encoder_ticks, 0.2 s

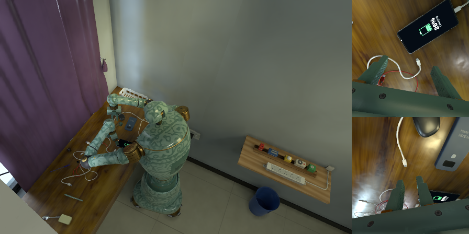R joints 77 -6 -55 58 111 -132 -42, 540 49 358, -19 14 -97, -59 -81 -1, 25. L joints 70 49 -64 129 120 -120 9, 387 170 365, -5 -13 -99, -95 30 1, 85. Torso joints 247. Base. Camera -537 757 2120, 34 -50 -80, -72 -68 12
2928,1982,1420,2707,3311,545,1574,25,2841,2602,1325,3520,3416,679,2145,85,247,0,0,2048

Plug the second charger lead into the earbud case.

2928,1981,1420,2706,3310,546,1573,25,2840,2603,1326,3520,3415,680,2143,85,247,13,4,2044
